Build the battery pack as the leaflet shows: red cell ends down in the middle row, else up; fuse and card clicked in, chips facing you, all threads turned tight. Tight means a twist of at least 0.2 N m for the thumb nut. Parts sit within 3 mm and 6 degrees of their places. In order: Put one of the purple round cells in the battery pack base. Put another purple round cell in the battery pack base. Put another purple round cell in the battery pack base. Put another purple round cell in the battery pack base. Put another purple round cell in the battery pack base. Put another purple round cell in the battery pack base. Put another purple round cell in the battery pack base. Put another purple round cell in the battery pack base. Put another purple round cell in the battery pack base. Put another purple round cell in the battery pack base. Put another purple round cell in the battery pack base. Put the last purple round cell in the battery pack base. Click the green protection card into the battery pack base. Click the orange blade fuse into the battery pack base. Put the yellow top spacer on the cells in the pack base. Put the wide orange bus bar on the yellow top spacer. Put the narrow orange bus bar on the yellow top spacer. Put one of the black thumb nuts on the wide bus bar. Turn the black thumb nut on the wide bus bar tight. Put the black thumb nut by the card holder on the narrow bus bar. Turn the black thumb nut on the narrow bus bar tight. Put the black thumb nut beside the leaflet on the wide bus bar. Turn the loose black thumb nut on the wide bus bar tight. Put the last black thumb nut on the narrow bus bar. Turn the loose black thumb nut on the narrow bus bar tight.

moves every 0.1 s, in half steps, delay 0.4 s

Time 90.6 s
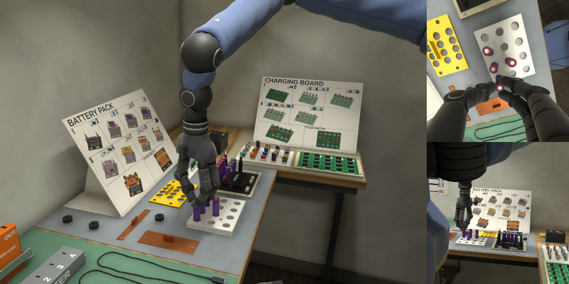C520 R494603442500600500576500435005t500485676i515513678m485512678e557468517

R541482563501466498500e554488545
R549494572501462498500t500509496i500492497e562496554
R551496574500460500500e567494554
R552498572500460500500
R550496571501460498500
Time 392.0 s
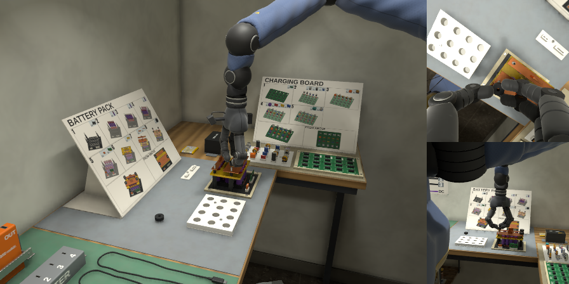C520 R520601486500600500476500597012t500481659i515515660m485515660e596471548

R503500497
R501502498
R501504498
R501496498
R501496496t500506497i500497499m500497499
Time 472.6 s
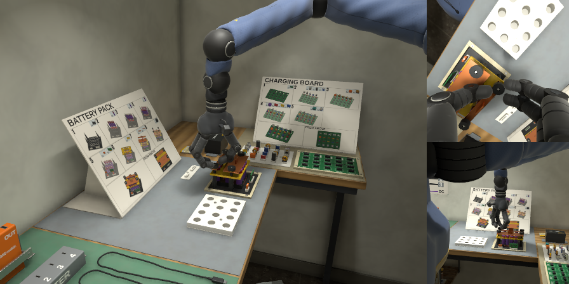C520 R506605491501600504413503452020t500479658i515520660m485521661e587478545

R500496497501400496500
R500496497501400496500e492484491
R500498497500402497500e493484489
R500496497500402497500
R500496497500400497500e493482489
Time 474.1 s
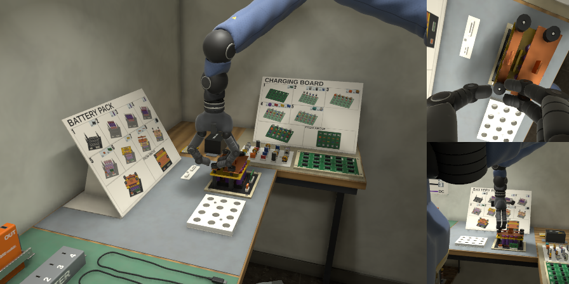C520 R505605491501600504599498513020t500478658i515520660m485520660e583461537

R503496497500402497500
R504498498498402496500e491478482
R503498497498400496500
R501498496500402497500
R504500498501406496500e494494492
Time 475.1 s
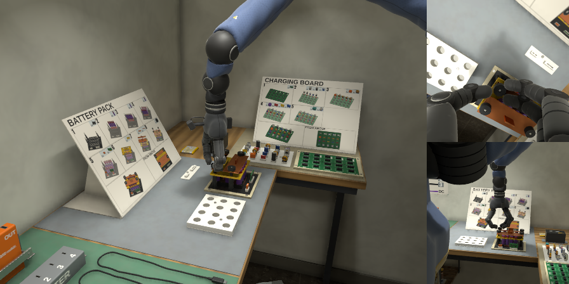C520 R506605490501600505464496593020t500478658i515520660m485520660e580451530

hold
hold
R503498500
R503498500
hold
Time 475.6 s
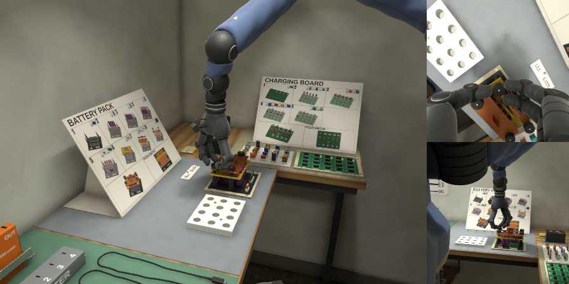C520 R506605490501600504446497584020t500478658i515520660m485520660e581454532

hold
R501496498500508500500t500503500i500496499m500497500e503520513
R501496498500518500500t500505500i500495499m500495500e505530519
R501498498500536503500i500495499
R500498497500554503500t500504500i500495500m500495500
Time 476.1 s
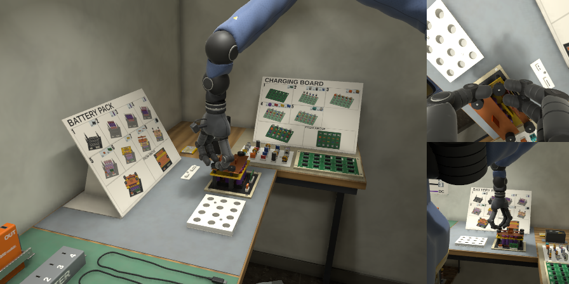C520 R506606491501600504446497584020t500478658i515520660m485520660e581454532

R500498497500574503500t500498500i500500501m500495500
R500498497502590504500t500499499i500500499m500499499
R500500497502598504500t500502498i500498498m500498498e501526511
R500498497502600504500t500505498i500497498m500496497
R500498497502600504500
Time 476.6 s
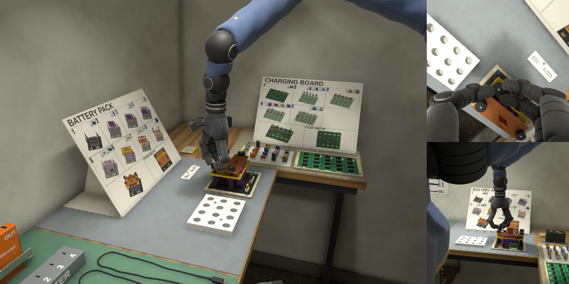C520 R506605491501600504475497597012t500482659i515516661m485516661e583460536

R498498499501600506500t500505498i500495498e504528514
R498498499501600506500m500495498
R500498500502600504500
R500498500500598503500e504524511
R500498500499600504500
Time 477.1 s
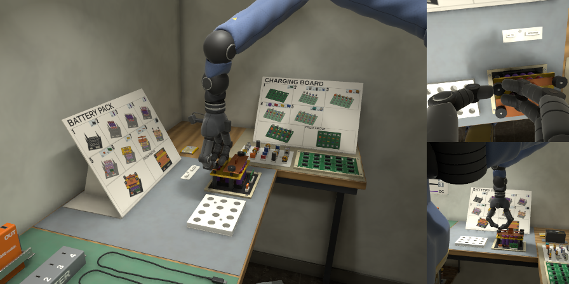C520 R506606491501600504561496579013t500481658i515516660m485517660e584467540

R500498500502600504500
R500498500502600504500e502524510
R500498500502600504500
R503498500501598506500
R503498500501598506500e505524509
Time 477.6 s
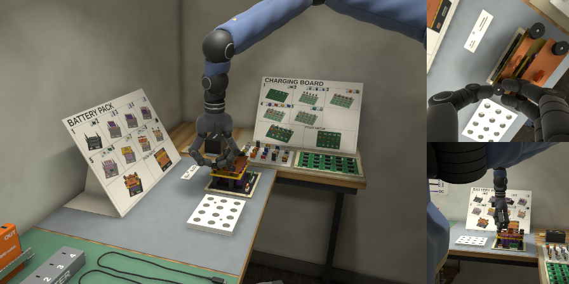C520 R506606491501600504600499499013t500481658i515516660m485516660e586473542

R503498500502600504500
R503498500502600504500e501520506
R503498500502600504500
R503498500500600503500e504524508
R503498500499600504500
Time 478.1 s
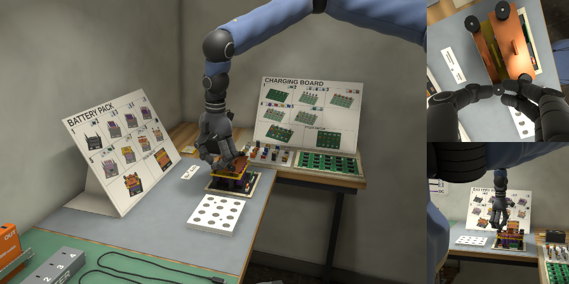C520 R506606491501600504567502426013t500481659i515516660m485516660e587477545

R503498500501600506500e505520507
R504500498502598504500
R503500497502598504500e500516503
R503500497502600504500
R503498497502598504500
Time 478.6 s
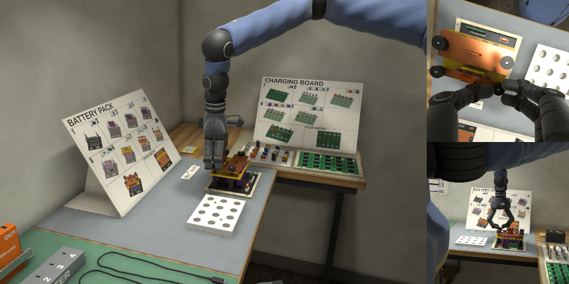C520 R506606491501600504472504404013t500481659i515516660m485517661e588483547

R503500497500596503500e502520507
R503500497499596504500
R503500497501596506500e502518504
R503500497502592504500e500504500
R503500497500580503500e495472491
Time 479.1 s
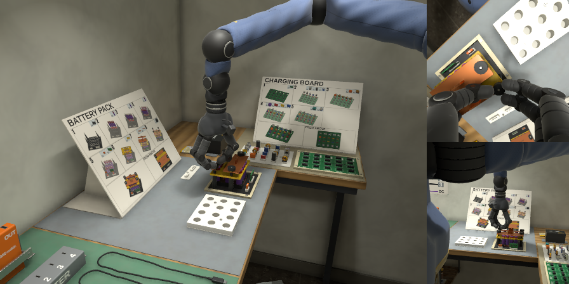C520 R506606491501600505407503463013t500481658i515516660m485516661e588487548

R501498498500566503500e496470492
R501498498502536501500
hold
hold
R503498500500492500500i500496499
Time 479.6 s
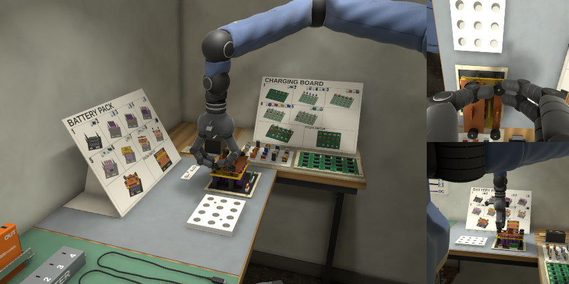C520 R506606491501600504410500543013t500481658i515516660m485517661e588484547

R503498500500480500500t500502499i500498499m500498499
R503498500500462500500t500499500i500501500m500501500e503494500
R502496501500444497500t500498500i500502500m500502500
R502494501500424497500t500497500i500503500m500504500
R501494498500408497500t500498500e498486496
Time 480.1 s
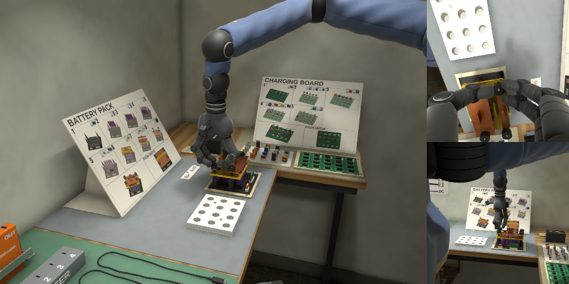C520 R506606491501600504413499549013t500481658i515516660m485516661e588484547

R501494498501402496500i500502500m500503500
R500494497501402496500e495482493
R501498498499402494500
R500496500498402496500m500500499e499482494
R500496500498400496500
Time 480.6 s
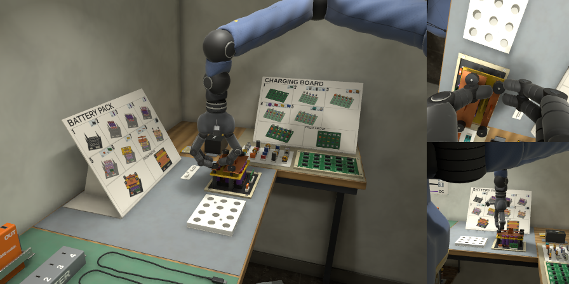C520 R506605492501600504401501487018t500479658i515519660m485520661e588480546

R500496497500402497500
R500496497501400496500e494486492
R500496497501402496500
R500498497501402496500e494484492
R500498497500402497500
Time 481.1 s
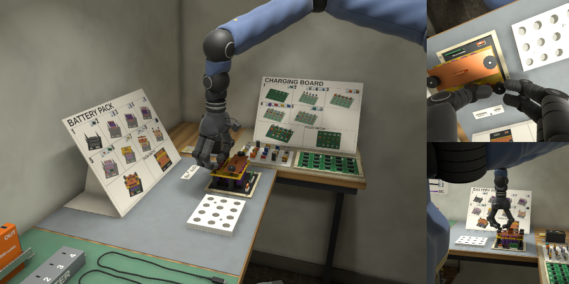C520 R506605492501600504451504413019t500478658i515520660m485521660e587475544

R500496497498402496500e495480491
R500496497499402494500
R500496497501402496500e492480488
R499498494500402497500
R501498496498402496500e495484491
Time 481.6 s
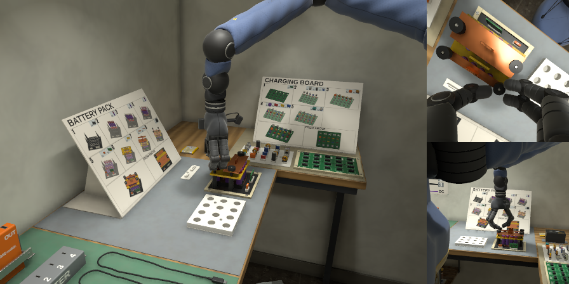C520 R506605492501600504539503408019t500478658i515520660m485521660e586469542

R503496497498402496500
R501496496500400497500e493478486
R501496496500400497500
R501496496501400496500e490478484
R503498497501402496500
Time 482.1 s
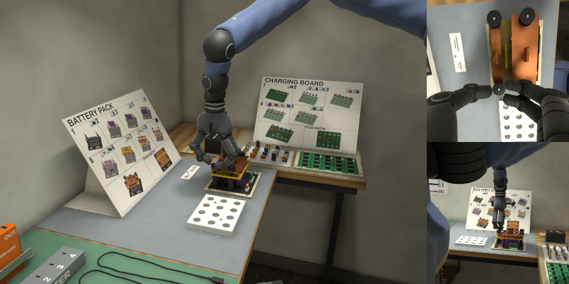C520 R506605491502600504597499474019t500479658i515520660m485521660e584464538

R502498494498402496500e491478482
R504498495498402496500
R503494497500400497500
R503496497500400497500e491478482
R504498498499402494500
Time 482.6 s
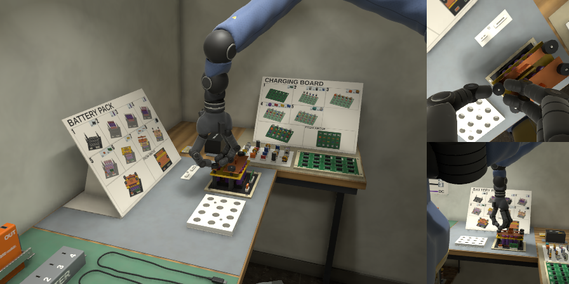C520 R506605491501600505579496561019t500479658i515520660m485521660e582457534

R503498497499406494500e494494492
R503500497500418497500e506530521
R503500500498440499500e513546534
R503500500498470499500
hold
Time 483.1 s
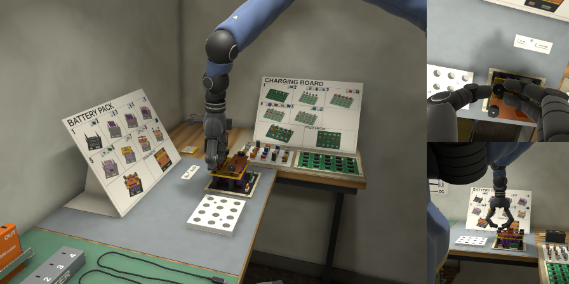C520 R506605491502600504500496600019t500479658i515520660m485521660e580451529

R499496494
hold
hold
R501496498502508501500t500503500i500497500m500497500e502518510
R501496498502518501500t500505500i500495500m500495500e506534521
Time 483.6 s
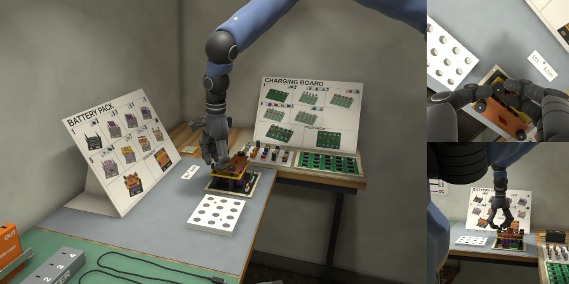C520 R506606491501600504464497593019t500479658i515520660m485521660e582456533

R501498498502536501500i500495500e512562536
R500498497500554503500t500500501i500495500m500495500e517590548
R500500500500568503500t500499500i500499500m500499500e515584541
R500500500500578503500t500502498i500498498m500498498
R500500497500582503500t500505497i500498498m500497498
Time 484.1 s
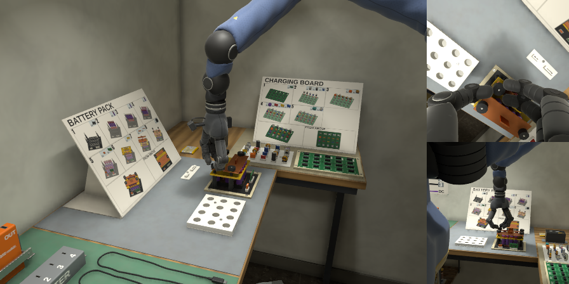C520 R506605491501600504474496596014t500481659i515517660m485517660e584462537

R500498497502584504500i500496498m500496498
R501498498502584504500i500496498
R501498498500582503500t500506498m500495498e499510502
R500498500500584503500e497500497
R500498500502584504500
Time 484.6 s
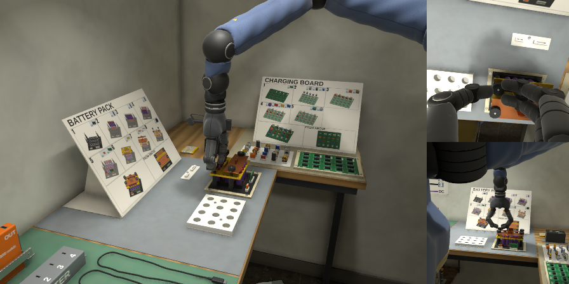C520 R506606491501600504540496592013t500481658i515515660m485517660e586475544

R500498500502582504500
R500498500500582503500e501518506
R500498500500584503500
R500498500502582504500
R503498500502582504500e503516505
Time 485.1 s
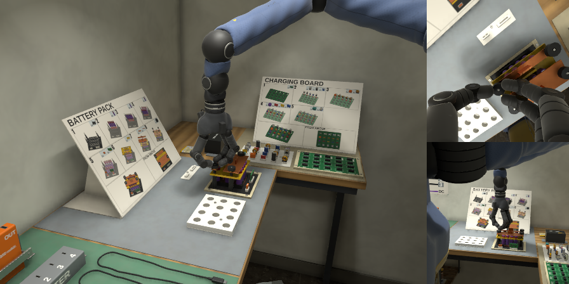C520 R506606491501600504592497538013t500481659i515515660m485517660e587478545

R501498498502582504500m500492497
R501498498500582503500
R503496497500584503500e500498500
R501496496502584504500e495482493
R501496496502584504500i500501501
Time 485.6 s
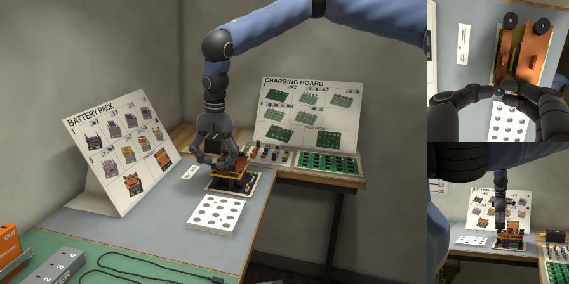C520 R506606492501600504595500470012t500482659i515513659m485519661e587480546

R500496497500584503500m500491496e502510504
R500496497500580503500m500490495
R498496496500562503500i500504502
R497496497502540501500
R498496499502530501500m500489494
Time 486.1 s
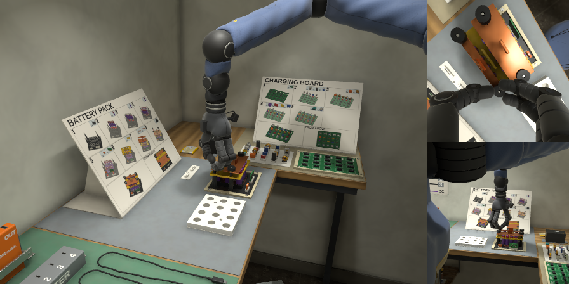C520 R506606492501600504541503409010t500483659i515509658m485520662e588481546

R497496497502528501500e498498499
R501496498500492500500m500490495
hold
hold
R500496497
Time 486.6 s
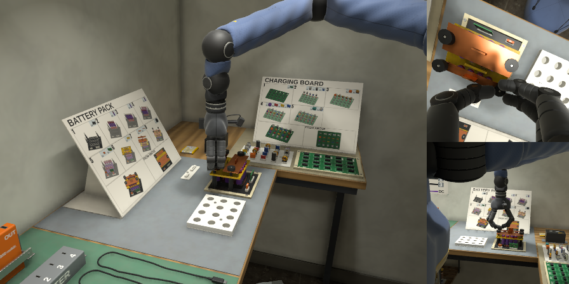C520 R507606492502600504497504400009t500484658i515509658m485520662e588482547

hold
Rt500502499i500503502m500494497
Rt500501500i500500501m500499500
Rt500499500i500501500m500501500e497494497
Rt500497500i500503500m500503500
Rt500495500i500505500m500504500
hold
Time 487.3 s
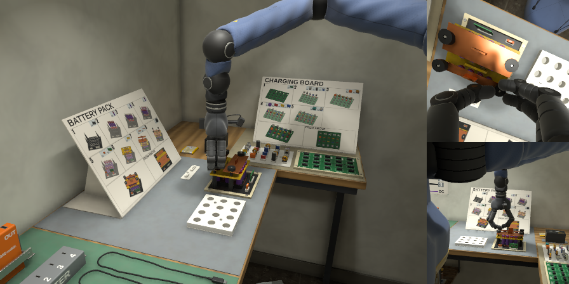C520 R507606492501600504502504400009t500484658i515510658m485520662e588482546

Rm500499500
Ri500504501m500499500
Ri500504501
Ri500504501e497490495
R498498496500496500500
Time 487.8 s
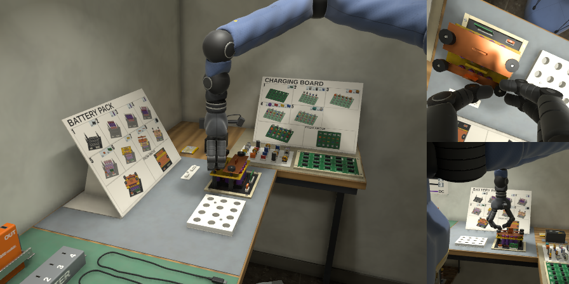C520 R507606492501600504502504400017t500479658i515513658m485524662e588480546

R497496495500488500500i500503501
R495496496500476500500
R495498496500460497500e492490494
R495498496500446497500
R495498496498438499500i500501501
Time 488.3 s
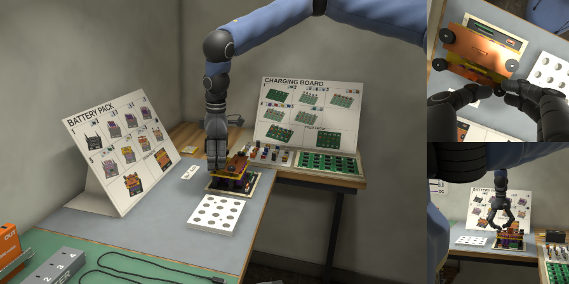C520 R506606492501600504506504400018t500479658i515515658m485523662e587479545

R498498496498434499500
R500500497498432499500i500499501e499508502
R500500497500440497500i500498500
R501498498500466500500i500497500
Ri500496499
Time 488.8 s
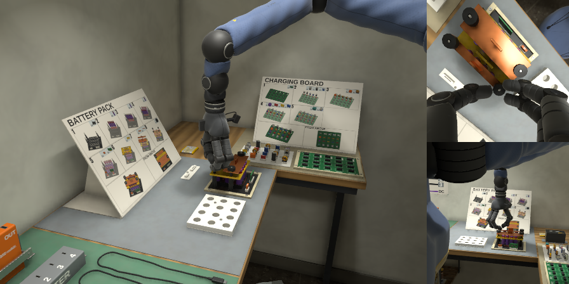C520 R506606492501600503552502414019t500479658i515518659m485523662e587476544

hold
Ri500496498
R500496497t500505500i500499500m500493498
Ri500501500
Rm500493498
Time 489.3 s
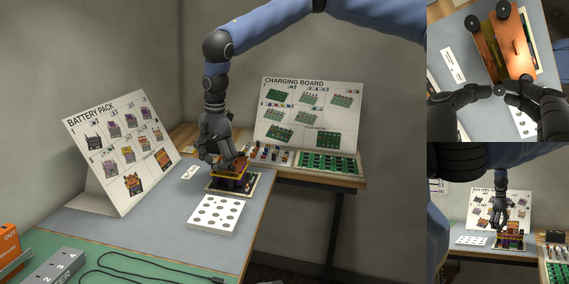C520 R506606491501600503573502432019t500479658i515517660m485523662e587476544

Rt500503501m500494500
Rt500502498i500496498m500496498
Rt500506496i500492497m500493496
Rt500509494i500490496m500491494
Rt500510494i500490495
Rt500511493i500489495m500490494
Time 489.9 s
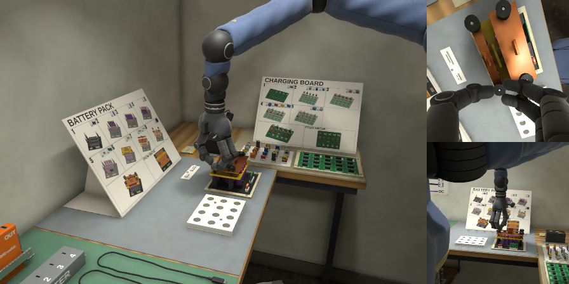C520 R505606491501600503573502432012t500483659i515518660m485517661e587476544

Ri500488495
hold
hold
Rm500489493
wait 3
R501498498500502500500
R501498498500510500500
R501498498500520500500
R501498498502528501500
R501498498500534503500
R501498498500538503500
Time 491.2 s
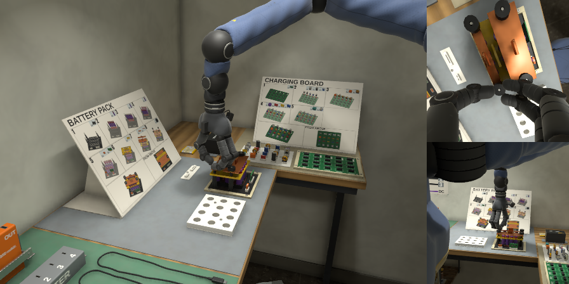C520 R505606491501600503572501431012t500483658i515517660m485517661e587476544

R501498498500536500500
R501498498500526500500
R500498497502518501500e502502501
R500498497500514503500
R500498497500514500500
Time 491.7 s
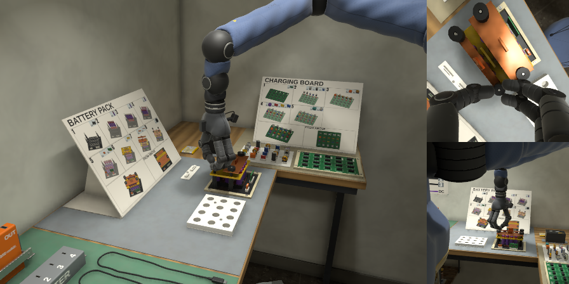C520 R506606492502600503548502412012t500483658i515516660m485517661e587479545

R498498499500514500500
R500498497500514500500t500512492i500491495
R501496498500500500500
hold
hold
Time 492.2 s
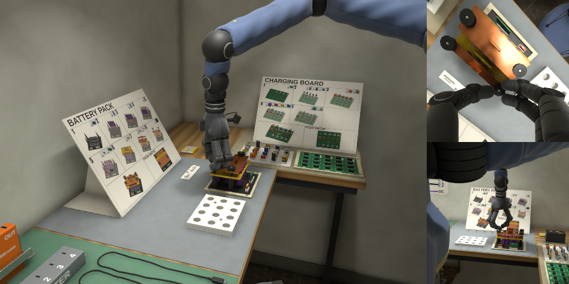C520 R506606492502600503536503407012t500482658i515515660m485518661e587479545

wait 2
Rt500511494i500492496
Rt500505497i500496498m500494497
Rt500499500i500501500m500501500
Rt500498500i500502500m500502500
Rt500496500i500503500m500503500
Rt500495500i500505500m500505500
Rt500495500i500506500m500505500
Rt500496500i500505500m500503499
hold
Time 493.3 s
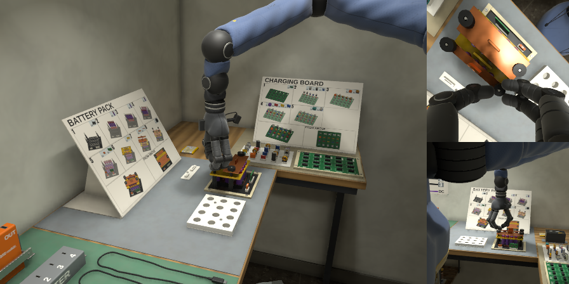C520 R506606492502600503536502407014t500481658i515517660m485519661e587479545

hold
hold
hold
hold
hold
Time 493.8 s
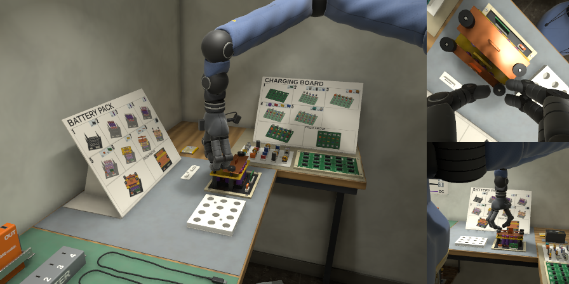C520 R506606492502600503536502407026t500475658i515523660m485524660e587479545

hold
R503488497
R503474497
R504450498500496500500
R508426499500492500500
R514412502500486500500e530458504
R519408503499480502500e537452505
R522410505497476500500e541440501
R526412506497472500500e545430496
R526422506498472499500
